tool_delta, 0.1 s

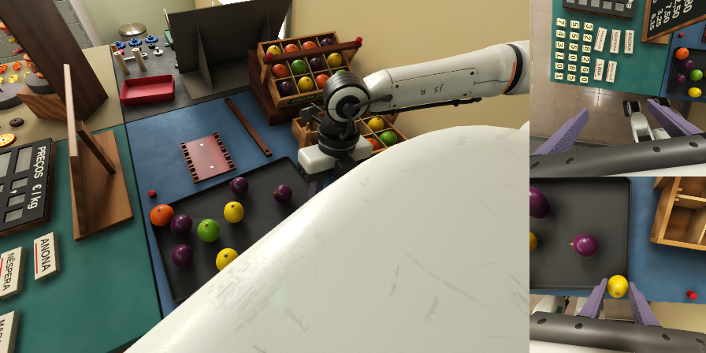R 136 475 283, 6 99 -16, 94 0 34, 44. L -381 235 -23, 0 100 0, 74 0 67, 128. Base. Head -42 52. Camera 515, 0 79 62, 100 0 0

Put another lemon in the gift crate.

R500500499500500500498 E501500
